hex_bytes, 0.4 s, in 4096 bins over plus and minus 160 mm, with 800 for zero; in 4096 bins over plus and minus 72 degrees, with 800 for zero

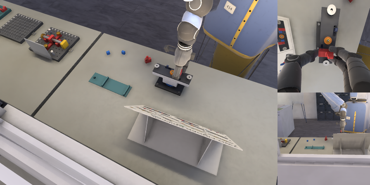R 152 758 572, 0 100 2, 45 -2 89, 27, tips 0 -25 176, 15 25 178, -15 25 178. Base. Camera 1746, -5 85 52, 100 6 0

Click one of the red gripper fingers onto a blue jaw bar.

8017FF8CC800800800EB1800800800800800800800800800800800800
